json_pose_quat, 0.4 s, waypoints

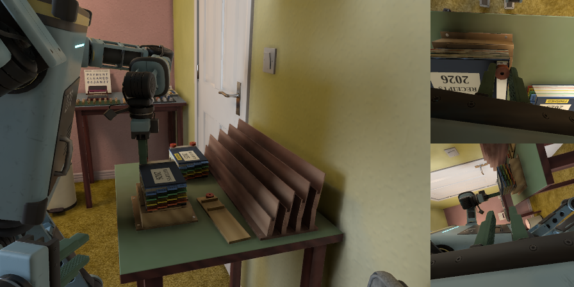R 141 -384 161, 44 88 -16, -7 -15 -99, 24. L 262 63 136, 0 0 -100, 16 99 0, 22. Base. Camera 224 -837 470, 25 92 -31, 96 -26 2
{"right": {"position": [0.141, -0.384, 0.161], "rotation": [0.629, -0.743, 0.175, -0.149], "gripper": 0.024}, "left": {"position": [0.262, 0.063, 0.136], "rotation": [0.002, -0.079, -0.997, 0.001], "gripper": 0.022}, "base": [0.000, 0.000, 0.000]}

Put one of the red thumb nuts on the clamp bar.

{"right": {"position": [0.141, -0.383, 0.160], "rotation": [0.631, -0.741, 0.173, -0.150]}, "left": {"position": [0.262, 0.063, 0.134], "rotation": [0.000, -0.383, -0.924, 0.001], "gripper": 0.019}}
